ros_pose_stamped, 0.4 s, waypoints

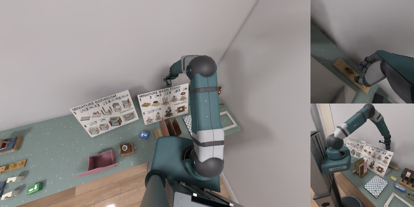R 626 193 170, -24 -21 -95, 84 45 -31, 21, tips 15 29 125, 24 65 126, 6 64 126. Base. Head 12 60. Camera 5 188 903, 49 11 -86, 22 -98 0
pose: {position: {x: 0.6259, y: 0.1932, z: 0.1702}, orientation: {x: -0.502, y: -0.850, z: 0.153, w: 0.050}}
gripper: {position: 0.0206}
thumb: {thumb_x: 0.0154, thumb_y: 0.0289, thumb_z: 0.1246}
index: {index_x: 0.0237, index_y: 0.0648, index_z: 0.1259}
middle: {middle_x: 0.0065, middle_y: 0.0643, middle_z: 0.1257}
base: {forward: 0.0000, left: 0.0000, turn_left: 0.000}
head: {pan: 0.218, tilt: 1.044}

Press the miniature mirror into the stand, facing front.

pose: {position: {x: 0.6311, y: 0.1961, z: 0.1122}, orientation: {x: -0.500, y: -0.851, z: 0.155, w: 0.050}}
gripper: {position: 0.0204}
thumb: {thumb_x: 0.0155, thumb_y: 0.0289, thumb_z: 0.1246}
index: {index_x: 0.0238, index_y: 0.0647, index_z: 0.1259}
middle: {middle_x: 0.0065, middle_y: 0.0645, middle_z: 0.1258}
base: {forward: 0.0003, left: 0.0000, turn_left: 0.000}
head: {pan: 0.220, tilt: 1.044}
